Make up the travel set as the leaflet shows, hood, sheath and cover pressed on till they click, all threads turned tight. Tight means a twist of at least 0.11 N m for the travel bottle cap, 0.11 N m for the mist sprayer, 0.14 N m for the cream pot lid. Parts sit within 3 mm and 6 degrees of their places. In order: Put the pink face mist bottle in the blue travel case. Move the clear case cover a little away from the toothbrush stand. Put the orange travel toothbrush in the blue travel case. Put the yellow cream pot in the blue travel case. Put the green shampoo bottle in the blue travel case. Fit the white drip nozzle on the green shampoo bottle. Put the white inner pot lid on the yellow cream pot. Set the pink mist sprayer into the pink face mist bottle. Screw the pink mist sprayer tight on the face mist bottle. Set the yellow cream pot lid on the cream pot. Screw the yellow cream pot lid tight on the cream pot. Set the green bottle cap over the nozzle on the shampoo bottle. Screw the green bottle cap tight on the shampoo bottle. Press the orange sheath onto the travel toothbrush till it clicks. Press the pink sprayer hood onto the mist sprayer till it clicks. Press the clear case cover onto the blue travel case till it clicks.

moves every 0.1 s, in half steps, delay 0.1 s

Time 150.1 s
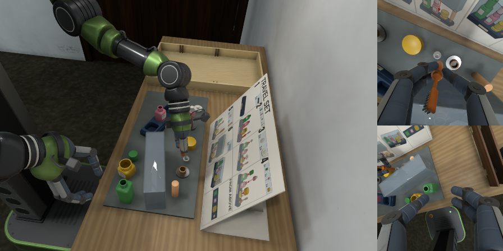C545 R450626326542590506467522408040t500471646i512528647m488528646e355589361 L502653378510600500509499400006t500510645i512489646m488487647e422579437

L488488584509608471500
L487490585514606470500
L487492585519606471500
L487492585523606472500
L487494585527604473500
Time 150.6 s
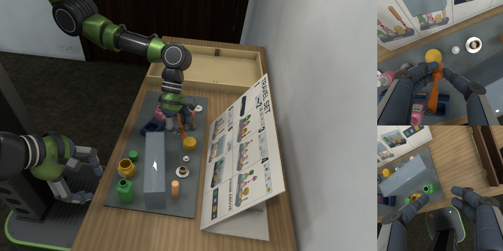C545 R450626326542590506467522408040t500471646i512528647m488528646e355589361 L500651395527596492440511421006t500510645i512489646m488487647e416583446

L487494585532604474500
L489496586535604477500
L489496586538604479500
L490496585541602482500
L490496585542602483500
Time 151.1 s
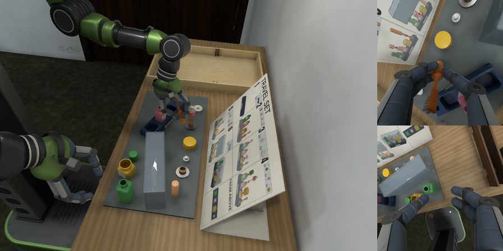C545 R450626326542591506467522408040t500471646i512528647m488528646e355589361 L498650412537592487408535485005t500510645i512489646m488487647e413585449

L490498585543602486500
L490498588544602487500
L489500586543602492500
L491500583542602503500
L494502580541600516500
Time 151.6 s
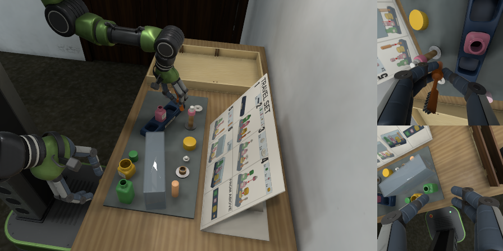C545 R450626326542591506467522408040t500471646i512528647m488528646e355589361 L497650429537592486427538557005t500510645i512489646m488487647e406587452

L497504576536596532500
L498510568531588541500
L498516553521568541500
L496522536513548531500
L496518520508526519500
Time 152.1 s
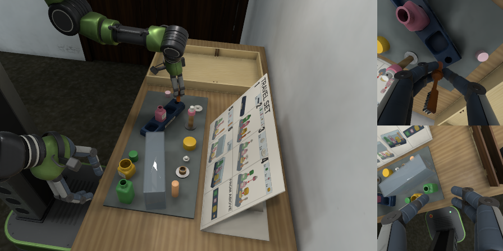C545 R450626326542591506467522408040t500471646i512528647m488528646e355589361 L496651443510599491474511596005t500510645i512489646m488487647e411586452

L497510510
hold
hold
hold
hold
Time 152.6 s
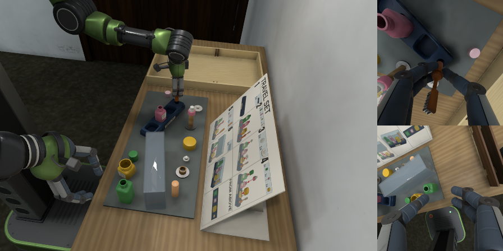C545 R450626326542590506467522408040t500471646i512528647m488528646e355589361 L495654446501600494485506599005t500510645i512489646m488487647e414585452

hold
hold
L498500499
L500500497
hold
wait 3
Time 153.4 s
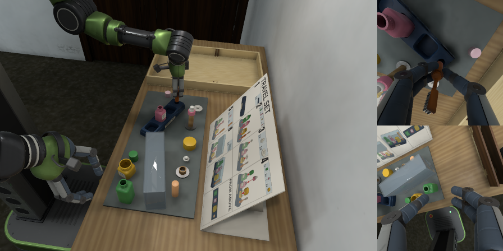C545 R450626326542591506467522408040t500471646i512528647m488528646e355589361 L495654446501600494485506599005t500510645i512489646m488487647e414584452

L497502503498498499500
L495506506498496499500
L494510508497494497500
L495510506498494499500
L496510505
L497510503
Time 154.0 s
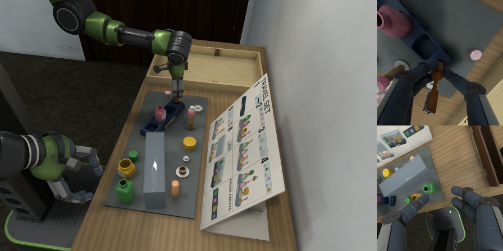C545 R450626326542591506467522408040t500471646i512528647m488528646e355589361 L495656446502600493482507598005t500510645i512489646m488487647e414585452

L497512500
L497512500
L497514500
L499514502
L499514502
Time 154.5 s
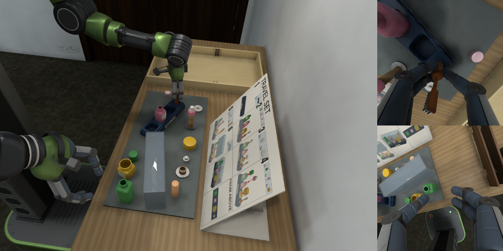C545 R450626326542591506467522408040t500471646i512528647m488528646e355589361 L495659446502600493481507598005t500510645i512489646m488487647e414585452

L499514502
L497514500
L498514499
L498514499
L500514500
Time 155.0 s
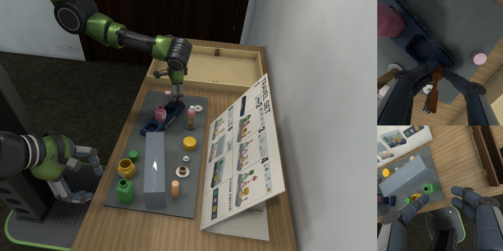C545 R450626326542591506467522408040t500471646i512528647m488528646e355589361 L495662446502600493481507598005t500510645i512489646m488487647e415584452

L499510502
Lt500493497m500510496
L497498500
hold
hold
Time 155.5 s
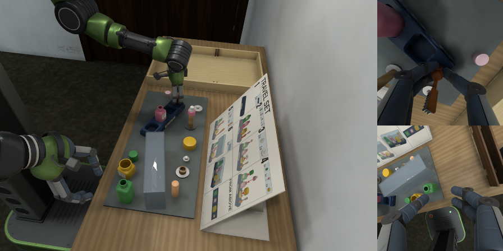C545 R450626326542590506467522408040t500471646i512528647m488528646e355589361 L495663446502600493481507598005t500511645i512489646m488487647e415584452

hold
hold
hold
Lt500494498i500504498m500507497
Lt500498499i500501499m500502499
Lt500501500i500499500m500499500
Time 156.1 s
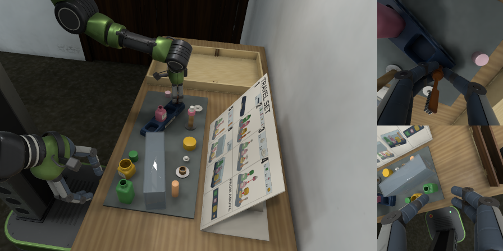C545 R450626326542591506467522408040t500471646i512528647m488528646e355589361 L495663446502600493481507598006t500511646i512489646m488487646e415584452

L499496502t500502500i500498500m500498500
L499484502t500503500i500497500m500497500
L499462502t500504500i500495500m500496500
L499426502t500513500i500487500m500488500
L497394497498498496500t500520500i500481500m500481500
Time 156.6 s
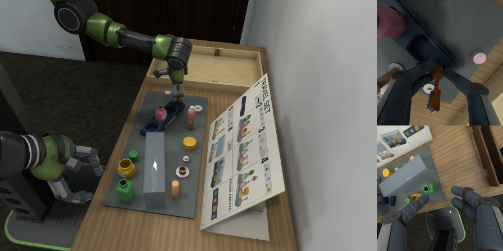C545 R450626326542591506467522408040t500471646i512528647m488528646e355589361 L495660446502600493481507598015t500515646i512485646m488483647e415584452

L487386479492486475500m500486500
L470396455483468455500
L451422418466446444500
L435444387449428445500m500499500
L427464362430418463500
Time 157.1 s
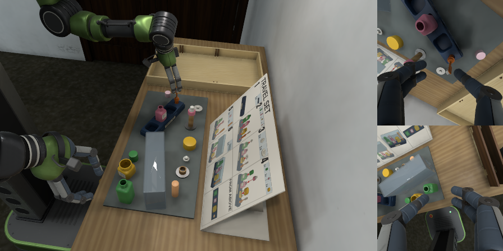C545 R450626326542591506467522408040t500471646i512528647m488528646e355589361 L491640438527595485467524591050t500534646i512467646m488467647e401588454

L424478350416416485500
L424488344409418513500
L423494341408422533500
L425500340417422554500
L424508337430420569500
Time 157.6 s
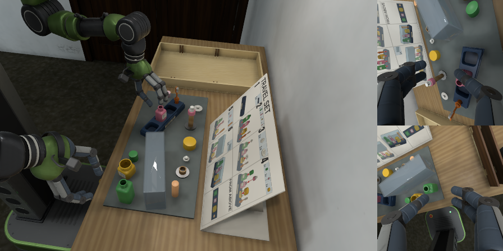C545 R450626326542591506467522408040t500471646i512528647m488528646e355589361 L477636407547578459428561535050t500534646i512467646m488467647e385591458

L427520337451414582500
L429534338470412587500
L432556346494412583500
L437576363510418573500
L452586398516438552500
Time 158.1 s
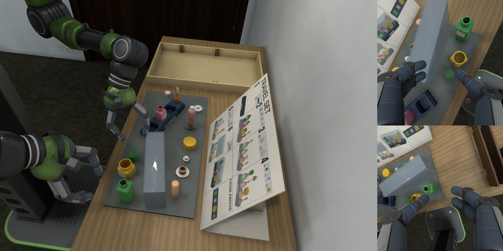C545 R450626326542591506467521408040t500471646i512528647m488528646e355589361 L463643375529588462406517470050t500534646i512467646m488467647e392590453

L467582436515460533500
L483558470
hold
hold
L497502500
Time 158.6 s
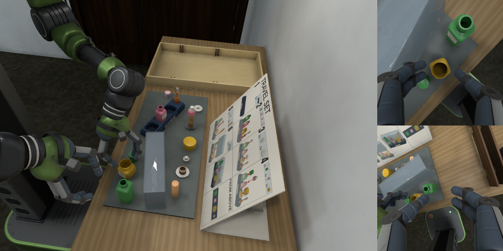C545 R450626325542591506467522408040t500471646i512528647m488528646e355589361 L458655365519595475414503450050t500534646i512467646m488467647e399588445

hold
hold
L498514499t500498499m500501499
L498528499t500495499i500503500m500504499
L500536500t500499500i500500501m500501500
L499534502t500496500i500503500m500503500
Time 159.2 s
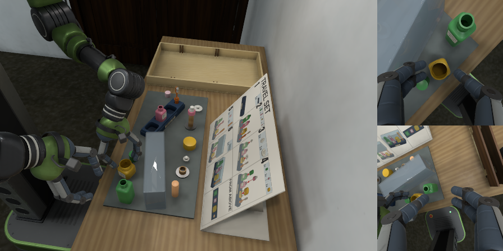C545 R450626325542591506467522408040t500471646i512528647m488528646e355589361 L458657365518595474414503450048t500532645i512467646m488468646e399588444

L499522502t500500501i500502500m500501500
Lt500497500i500503500m500502500
Lt500501500i500501500m500500501
hold
Lt500501500
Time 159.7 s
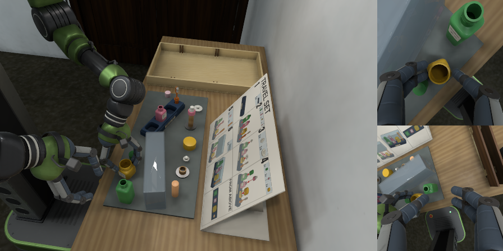C545 R450626326542590506467522408040t500471646i512528647m488528646e355589361 L458662364518595474414503450043t500531645i512470647m488470647e400587443

hold
Lt500495500i500505500m500506499
hold
Lt500495500i500505500m500506499
Lt500495500i500505500m500505500
Lt500500501i500505500m500499500
Lt500501500i500505500m500499500
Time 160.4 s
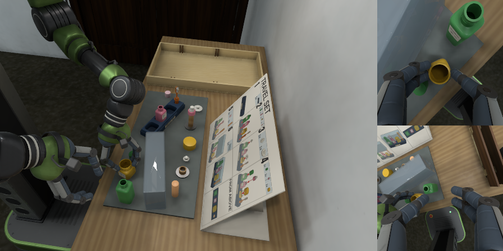C545 R450626326542591506467522408040t500471646i512528647m488528646e355589361 L458662364518595474414503450033t500526646i512476647m488475647e400587443

L499490502t500497499i500501500m500502500
L497472503t500492498i500503499m500506499
L499444507500496500500
L503414515500492500500m500504499
L510392532500480500500i500505498m500505498
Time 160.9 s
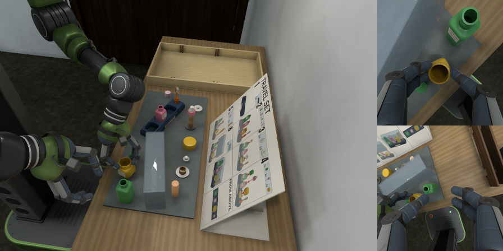C545 R450626325542591506467522408040t500471646i512528647m488528646e355589361 L458658365519595474414503449031t500525645i512477647m488476647e399588444

L521380553500466500500t500493498i500506498m500506498
L529386578500452500500t500491497m500507498
L540398600500438500500t500490497i500507498m500508498
L546418618500426500500t500489497i500508498m500509498
L551438627500418500500t500490497
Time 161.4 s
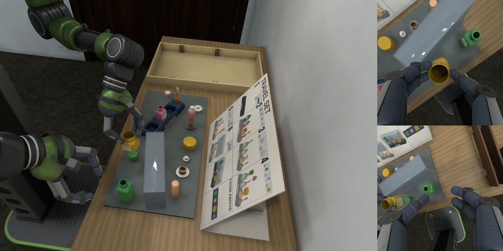C545 R450626326542590506467522408040t500471646i512528647m488528646e355589361 L463637376524595480429503430030t500524645i512477646m488476646e393590451

L553458634500412500500
L555474638500410500500
L558492641500408500500
L558510641501408498500
L556532637503410500500
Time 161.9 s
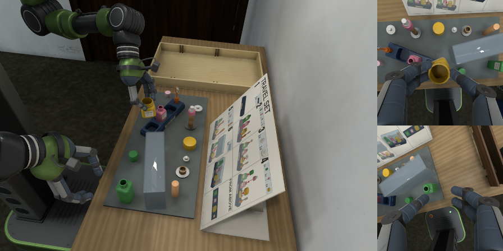C545 R450626326542590506467522408040t500471646i512528647m488528646e355589361 L474628403531595496481502402030t500524645i512478646m488476646e384591459

L555550631503414500500
L550572619501422498500
L542594600501434498500
L528600573501452498500
L516592544501472498500
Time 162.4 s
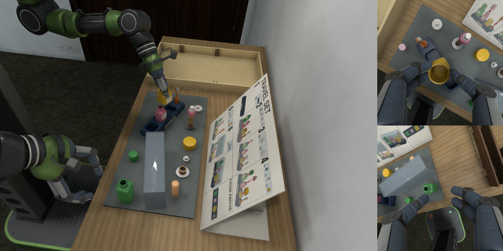C545 R450626326542591506467522408040t500471646i512528647m488528646e355589361 L485638428527595513537503407030t500524645i512478646m488476646e381591460

L508568522
L502540507
hold
hold
hold
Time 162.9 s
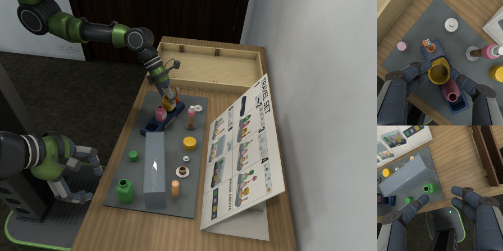C545 R450626326542591506467522408040t500471646i512528647m488528646e355589361 L488651434525595517549503413030t500524645i512478646m488476646e381591460

hold
L499502502502500501500
L502506504499502504500
L505508504499502507500
L506510505499504507500
L503510503
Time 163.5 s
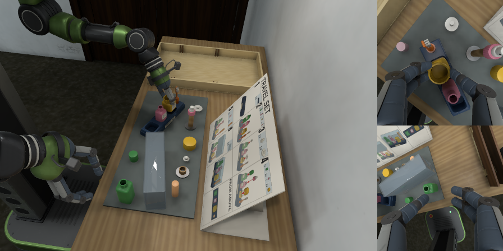C545 R450626326542591506467522408040t500471646i512528647m488528646e355589361 L488652434524596517548504412030t500524645i512478646m488476646e383591460

L502508501499502504500
L499510502499500502500
L499512502
L499514502
L497514500
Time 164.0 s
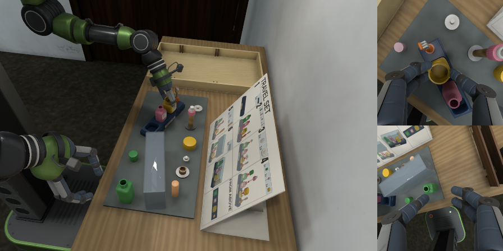C545 R450626326542591506467522408040t500471646i512528647m488528646e355589361 L489655435521596516547504412030t500524645i512478646m488476646e385591459

L498514499
L498514499
L498514499
L497514500
L497514500
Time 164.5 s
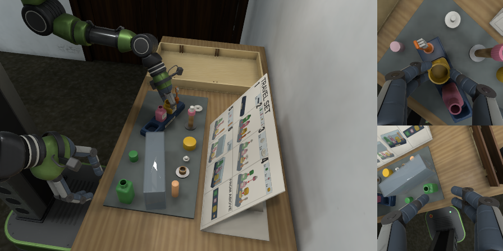C545 R450626326542591506467522408040t500471646i512528647m488528646e355589361 L489658434522596516547504412030t500524645i512478646m488476646e385591459

L499514502
L499512502
L499510502
hold
hold
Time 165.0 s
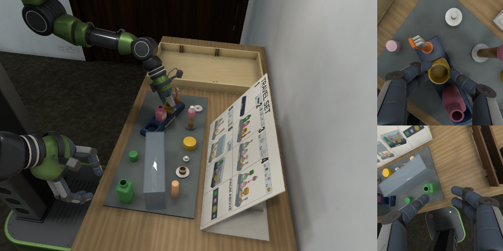C545 R450626326542591506467522408040t500471646i512528647m488528646e355589361 L489661434522596516547504412030t500524645i512478646m488476646e385591459

hold
R499502504493484486500t500496500i500504500m500504500 Lt500493498i500506498m500507498
R501508506487468471500t500492500i500508500m500508500 Lt500498499i500502499m500502499
R500514510473444454500i500507500 Lt500501500i500499500m500499500
R503520513460428444500 L497496500t500502500i500498500m500498500
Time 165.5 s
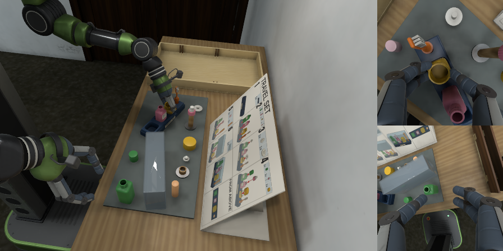C545 R451626326549587507478520404049t500466646i512533647m488532646e355589362 L489661434522596516547504412032t500525645i512477646m488475646e385591459

R504522517446414443500 L497482500t500503500i500497500m500497500
R508524519435408447500 L496462505500502500500t500504500i500496500m500496500
R511524522428404462500 L482432524497510495500t500503500m500497500
R512526523420404478500 L465406552492518488500i500497500
R514526524412406490500 L443392585484528482500t500501500
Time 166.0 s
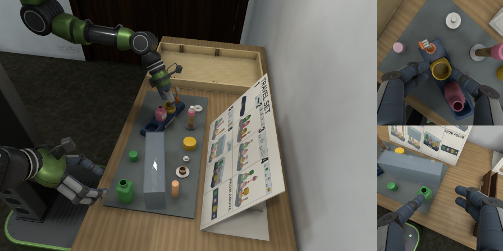C545 R453631329571570513538478410055t500463646i512535646m488535646e354589363 L488654436523596515545503411040t500529645i512473646m488471646e384591460

R512524526409410495500 L428386606481536479500
R512524526408410502500 L418388619477542478500i500499500
R515524526408410508500 L418392619477542478500
R517526524409410513500 L431410603478538482500
R518526522412408519500 L445430582483530489500
